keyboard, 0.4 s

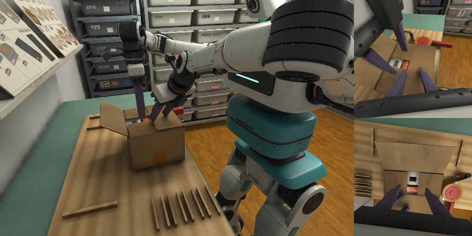R -139 299 667, 1 100 0, -23 1 97, 83. L -74 315 653, -41 77 49, 77 1 63, 44. Base. Camera 488, -2 45 89, 100 3 0

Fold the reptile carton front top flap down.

R> a60 r35 w16 k6 e12 l4 x40 L> d3 w1 i2 q10 j2
